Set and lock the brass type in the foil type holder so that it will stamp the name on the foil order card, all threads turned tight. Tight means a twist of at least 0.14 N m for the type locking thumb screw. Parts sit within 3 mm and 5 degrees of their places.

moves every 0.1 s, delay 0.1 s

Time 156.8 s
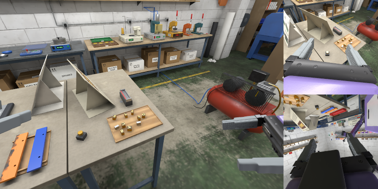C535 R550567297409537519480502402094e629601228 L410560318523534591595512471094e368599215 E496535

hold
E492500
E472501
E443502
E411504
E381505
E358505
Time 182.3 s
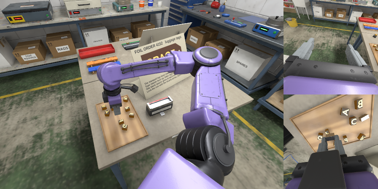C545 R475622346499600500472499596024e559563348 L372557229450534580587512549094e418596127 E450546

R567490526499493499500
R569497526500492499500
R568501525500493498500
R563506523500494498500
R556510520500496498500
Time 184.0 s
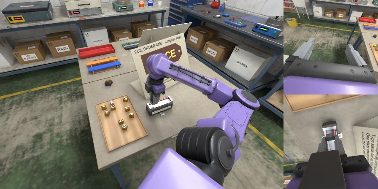C545 R515626361500600500459500591024e588592326 L372557228450534580587512549094e418596126 E450546

R500507500
R500507500
R500507500
R500506500
R500507500
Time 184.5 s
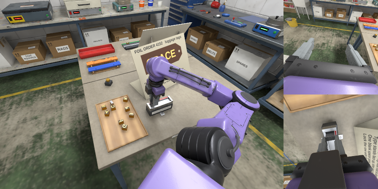C545 R515629361500600500459500591024e589593326 L372557228450534580587512549094e418596126 E450546

R500507500
R499505500
R499503500
R497501498
R495501498
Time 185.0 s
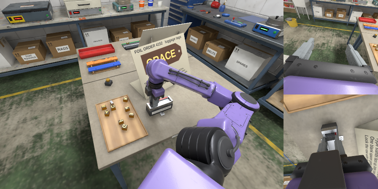C545 R514632361500600500459500591024e589593325 L372557228450534580587512549094e418596127 E450546

R494500497
R494500497
R495500497500500501500
R500500500
hold
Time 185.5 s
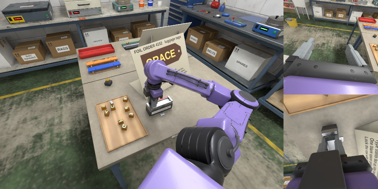C545 R512632360501600501459500591024e587592326 L372557228450534580587512549094e417596126 E450546

hold
hold
R500500500500500500500
hold
R499500500500500500514
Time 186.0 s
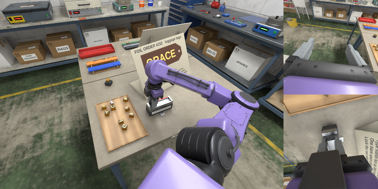C545 R513632360500600500459500591024e588593326 L372557228450534580587512549094e418596126 E450546

hold
hold
hold
R500495500
R500483499500498500500
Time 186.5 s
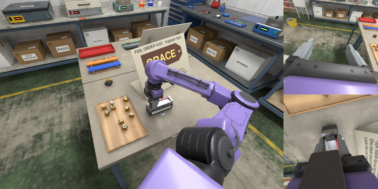C545 R513631360500600500459500591038e588593326 L372557228450534580587512549094e418596126 E450546

R492474497500491500500
R474473493500475500500
R457482489500460500500
R449494487500449500500
R449506487500447500500
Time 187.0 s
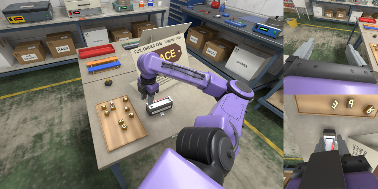C545 R501623357500600500426500567038e581582336 L372557228450534580586512549094e418596126 E450546

R452517488500450500500
R460523489500458501500
R474526493500472501500
R487523496500485502500
R496515499
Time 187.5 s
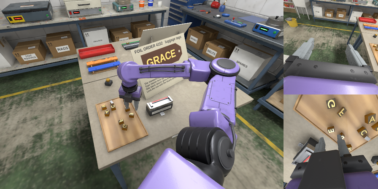C545 R486632353501600500402501517038e569569344 L372557228450534580587512549094e418596127 E450546

hold
hold
R500500500500500500500
hold
hold
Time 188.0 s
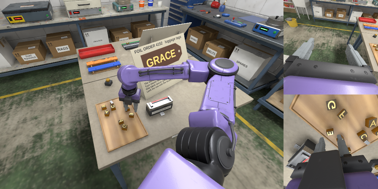C545 R485633353500600500401500516038e569570344 L372557228450534580587512549094e418596127 E450546

R501511500
R501521500
R501525500
R500522500
R500514500
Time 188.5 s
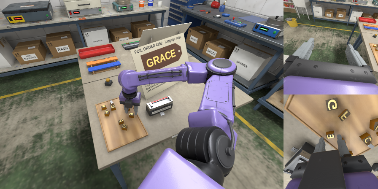C545 R486641353500600500401500516038e568570344 L372557228450534580587512549094e418596126 E450546

R500508500
R500503500
hold
hold
hold
R500500500501500500462
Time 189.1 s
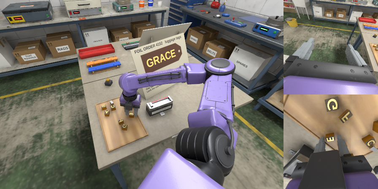C545 R486643353500600500401500516038e567570345 L372557228450534580587512549094e418596126 E450546

hold
hold
hold
R500491500
R500476500500501500500
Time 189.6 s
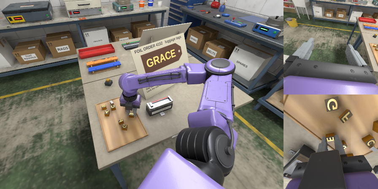C545 R486642353500600501401500516024e568570345 L372557228450534580587512549094e418596126 E450546

R505457501500511500500
R515442504499527500500
R531443509499543500500
R551457514499555499500
R564479518499557499500e538551468
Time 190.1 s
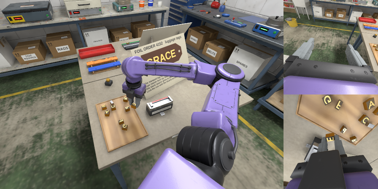C545 R495621356499600501417499556024e577578339 L372557229451534580587512549094e418596127 E450546

R568497519499552499500
R558509517499539498500
R539517511500523498500
R520517505500511498500
R508511502
